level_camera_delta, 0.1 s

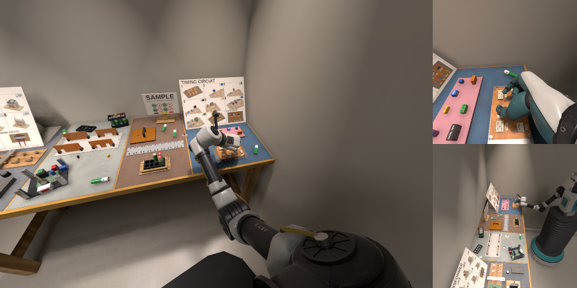R 96 500 569, 4 78 62, 100 0 -6, 18, tips 15 24 125, 15 70 126, 6 44 75, -10 41 66, -21 39 60. Base. Head -30 38. Camera 567, 3 67 74, 100 -4 0

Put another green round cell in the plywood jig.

R500500500500500500499t500500500i500500500m500500500r500500499l500500499 B504510439 E500500
